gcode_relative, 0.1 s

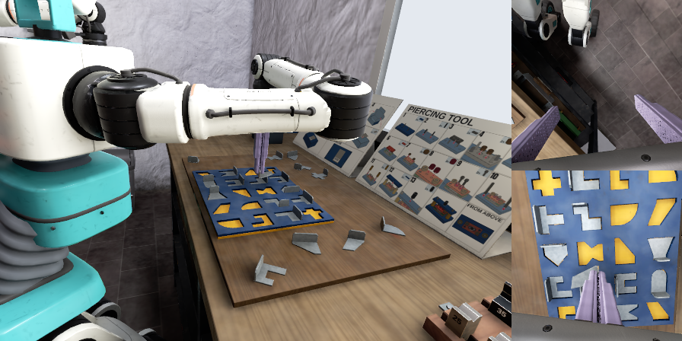R 413 -267 75, 1 -1 -100, -62 79 -1, 1. L 331 275 181, 0 1 -100, -31 95 1, 128. Base. Camera -229 -604 350, 82 44 -36, 50 -86 8

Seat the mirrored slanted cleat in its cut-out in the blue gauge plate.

T1 G91 G1 X-3.2 Y23.6 Z0.2 A0.0 B0.0 C-10.5 S0.4
